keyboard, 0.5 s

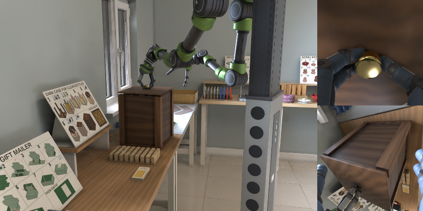R 122 259 2050, -57 82 -8, 77 50 -39, 126, tips 0 -75 145, 12 74 146, -12 74 146. L -80 291 1897, 0 100 0, -91 0 -42, 18, tips 0 19 144, 12 -16 145, -12 -16 145. Base. Camera 1414, 0 21 98, 100 1 0

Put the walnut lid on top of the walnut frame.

L> f9 w1 x15
